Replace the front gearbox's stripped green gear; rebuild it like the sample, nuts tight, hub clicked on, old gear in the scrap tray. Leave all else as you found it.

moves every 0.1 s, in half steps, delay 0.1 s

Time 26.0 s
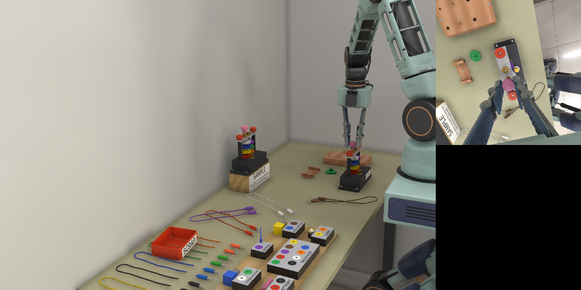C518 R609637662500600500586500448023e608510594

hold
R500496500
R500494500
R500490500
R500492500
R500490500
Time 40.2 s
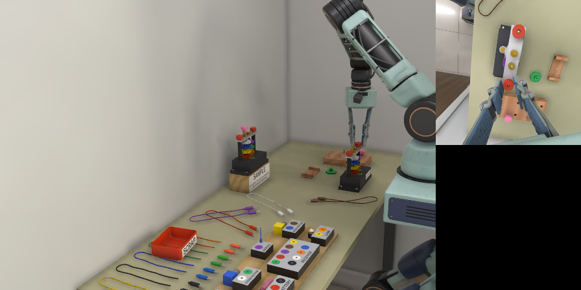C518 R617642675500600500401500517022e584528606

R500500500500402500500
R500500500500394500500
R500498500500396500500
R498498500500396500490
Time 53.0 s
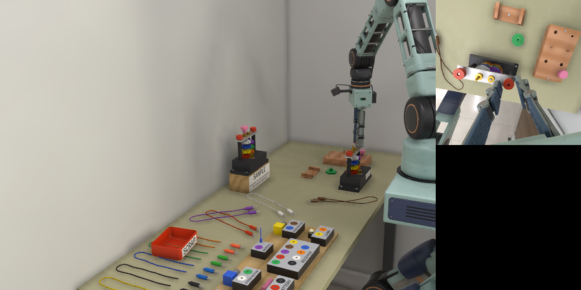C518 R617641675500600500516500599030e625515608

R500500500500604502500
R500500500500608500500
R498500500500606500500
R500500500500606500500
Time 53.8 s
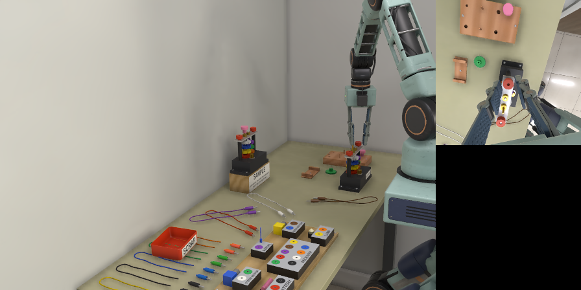C518 R617641675500600500598500479030e613516606

R500500500500606500500
R500500500500608500500
R500500498500606502500
R500500500500606502500
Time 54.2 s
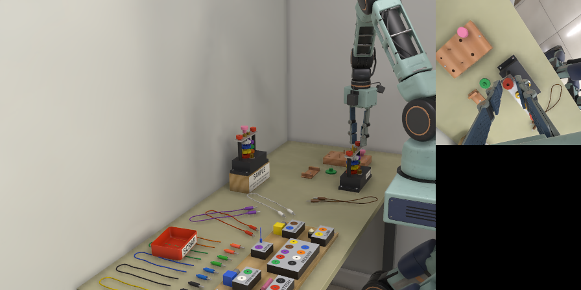C518 R617641675500600500552500415031e606517606

R500500500498608500500
R498502500498604500500
R498502500500604500500
R500500500500608500500
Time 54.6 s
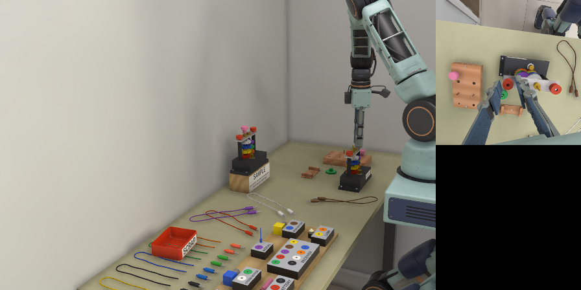C518 R617641675500600500475500403030e599520606

R500500500500608500500
R500500500500604500500
R500502500500604500500
R500502500500606500495
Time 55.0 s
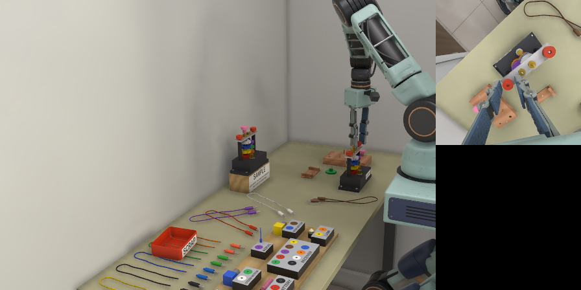C518 R617641675500600500412500452031e591524605

R500500500500608500500
R500500500500592502482
R500502500500518500500
R500502500500438500500
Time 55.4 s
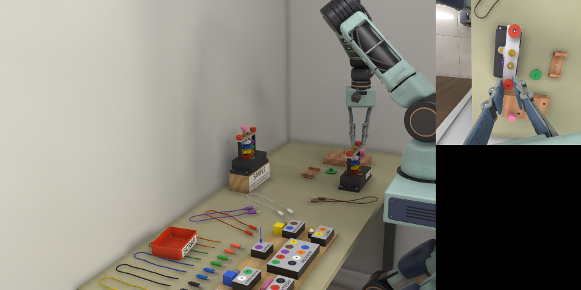C518 R617641675500600500402500518021e583529606

R500502500500404500500
R500500500500394500500
R498500500500396500500
R498500500500398500500
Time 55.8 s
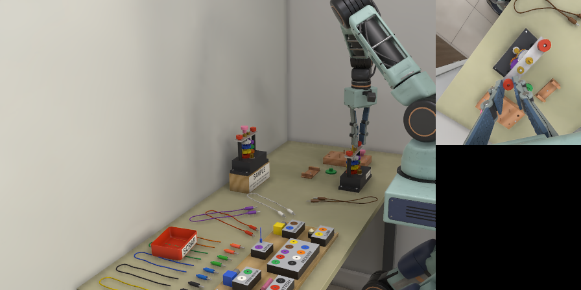C518 R617641675500600500414500449021e589525606

R498498500500398500500
R498498500500398500500
R498496500502398500500
R498496498502398500500
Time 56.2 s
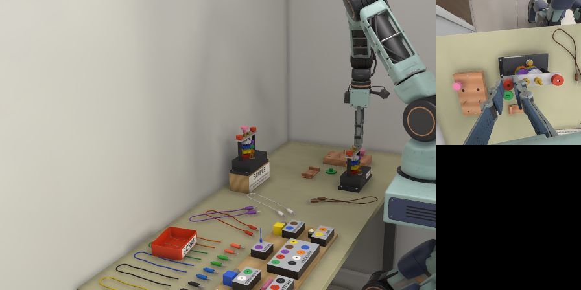C518 R617641676500600499474500403021e597521606

R498496498502398500500
R498496498500398500500
R498496498500398500500
R498496498500396500500
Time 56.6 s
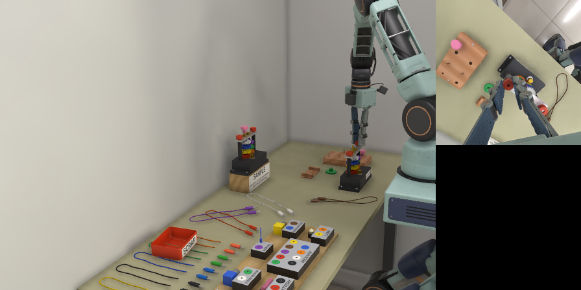C518 R617641676500600500550500413021e604518606

R498496498500398500500
R498496498500398500500
R498496498500398500500
R498496498500398500500
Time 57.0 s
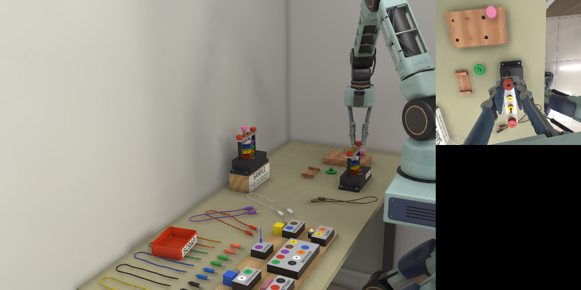C518 R617641676500600500597500474021e611516606

R500496498500398500500
R500498498500396500500
R500500498500398500500
R500500498500396498500
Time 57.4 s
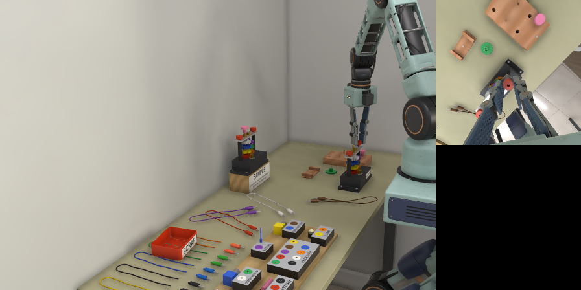C518 R616641676500600500587500549021e617515607

R500500498498398498500
R500500498498396500500
R500500498500398500500
R500500498500396500500
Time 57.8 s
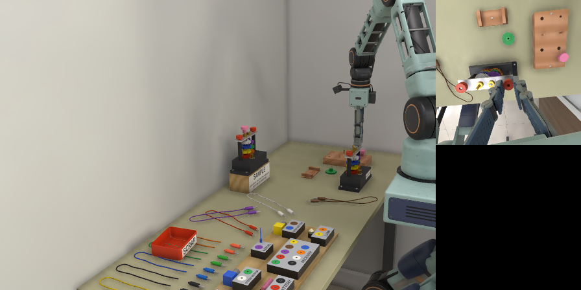C518 R616641675500600500526500596021e622515607

R500500500500398500500
R502500500500396500500
R502500500500396500500
R500500500500396498500
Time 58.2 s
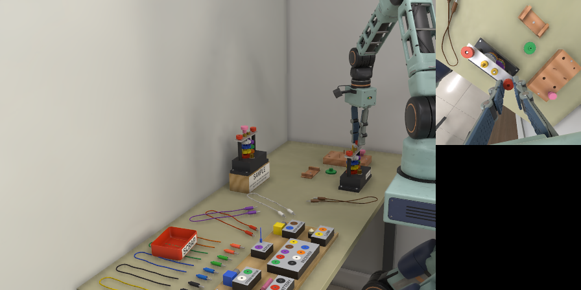C518 R616640675500600500451500587021e628515608

R500500500500398498500
R500500500500398500500
R500500500500398500500
R500500500500404500500
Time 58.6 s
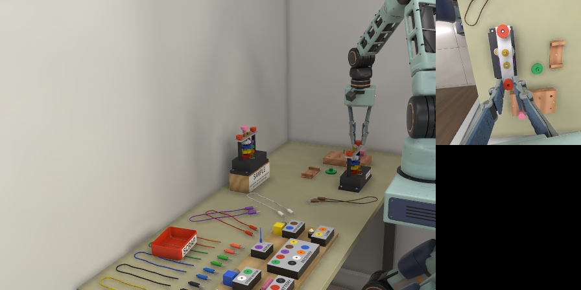C518 R616641675500600500404500528021e634516608

R500500498500440500500
R500500500500480500500
hold
hold
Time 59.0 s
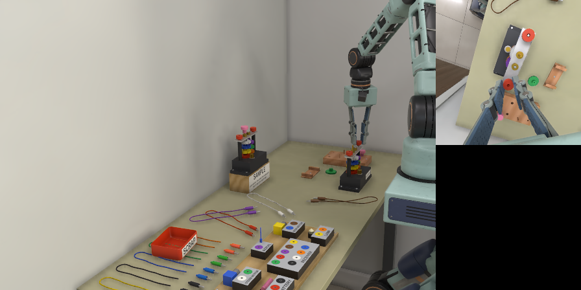C518 R616641675500600500400500491021e638516609

R502484500500510500500
R502466502500524500500
R506458515500554500500
R509462530500584500500
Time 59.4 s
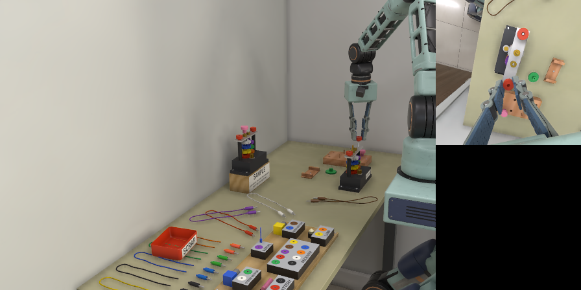C518 R617636676500600500400500505021e637515607

R512478540500596502500
R515496545500598502500
R516510547500602500500
R515516543500602500500
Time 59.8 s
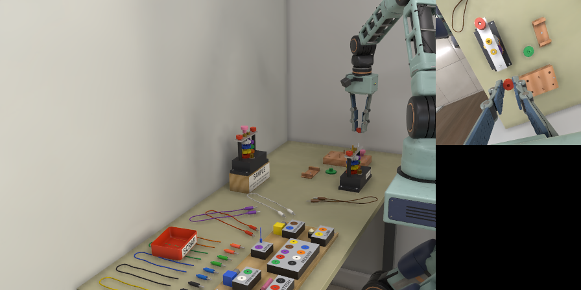C518 R620632685500600500429500571021e633516609

R512520538502600500500
R512522536502600500500
R513526535500598500500
R511528532500598500500
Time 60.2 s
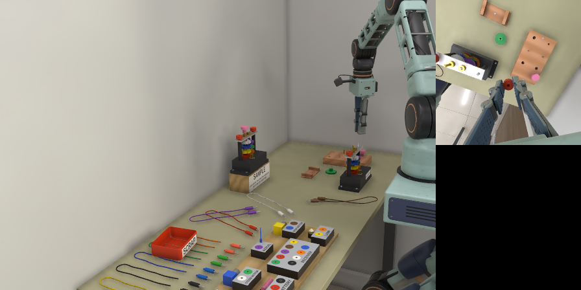C518 R622637693500600500498500600021e629522617

R509530532500598500500
R509532530502600500500
R510534526502598500500
R508536524500600500500
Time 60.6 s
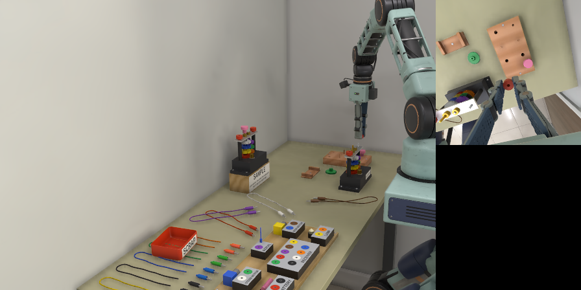C518 R625644700500600500567500575021e623529623

R506542523500602500500
R507544521500600500500
R507546519502600500500
R506550515502594500500
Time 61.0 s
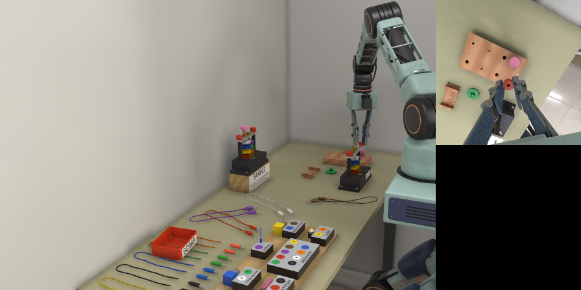C518 R626653705500600499600500507021e618537630

R503550509500584500500
R501548506500572500500
R499536504502542500500
R500524500502514500500
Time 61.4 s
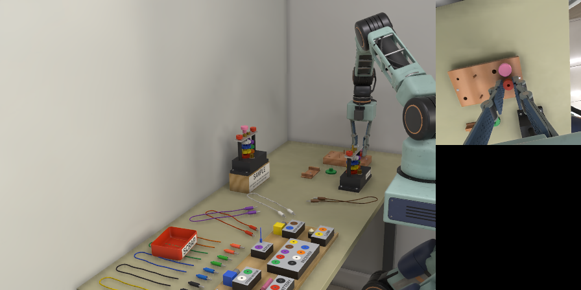C518 R627663707500600499587500451021e613545634

hold
R500508498
hold
hold
R500502500500500500500
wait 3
R500500500500500500500
hold
hold
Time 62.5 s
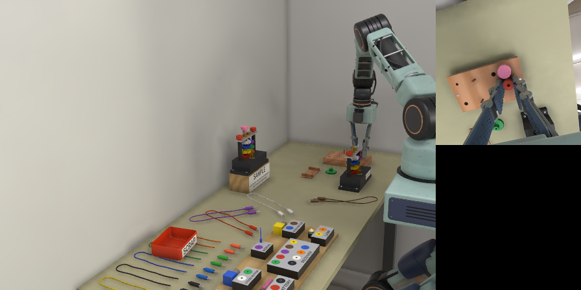C518 R627665707500600501585500447021e613546635

hold
R500502500500500500510
R500504498500498500500
R500506498498498500500
hold
R500498500
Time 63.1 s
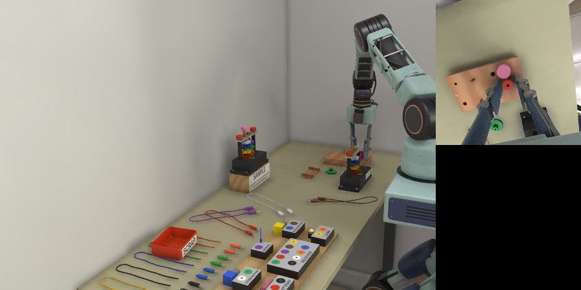C518 R627665707500600500586500448031e613547635

R500482498
R499460496500508500500
R494434487500536500500
R488418476500568500500
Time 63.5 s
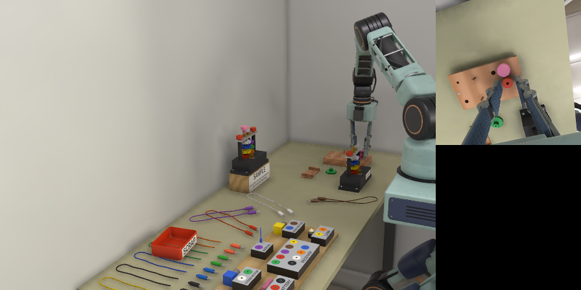C518 R627661707500600500584500446031e612544633

R481420456500588500500
R475428443500598502500
R472442437498596502500
R470452434498596500500
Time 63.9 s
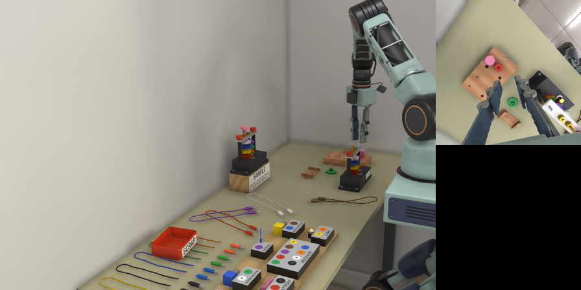C518 R623644698500600501537501407031e605532622

R469462432498598500500
R469466430498598502500
R469472428498598502500
R468478426498598500500
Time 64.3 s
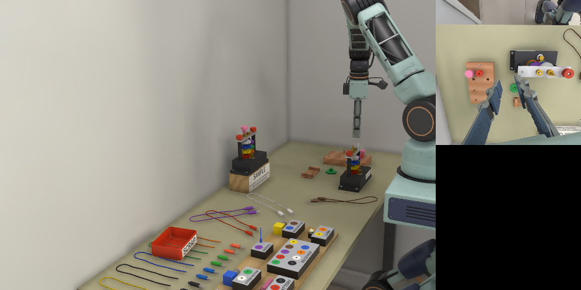C518 R617635683500600501465501406031e596523608

R464484421498600500500
R465492419498596500500e459484430
R464504421498590502500e460492437
R466520425498582502500
